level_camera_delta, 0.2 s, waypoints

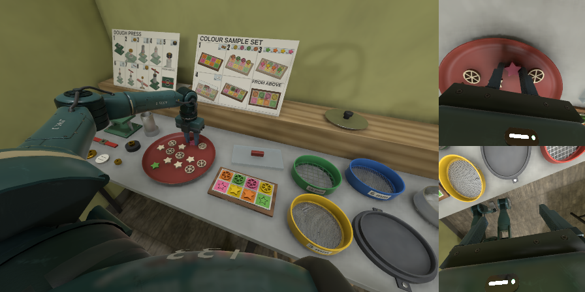R 377 261 32, 0 100 0, 87 0 -49, 110. L -122 463 548, -2 100 0, 92 1 -38, 34. Base. Head 30 42. Camera 482, 0 67 74, 100 0 0

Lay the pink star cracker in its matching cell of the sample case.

L500489500500500500497 B500500500 E500500
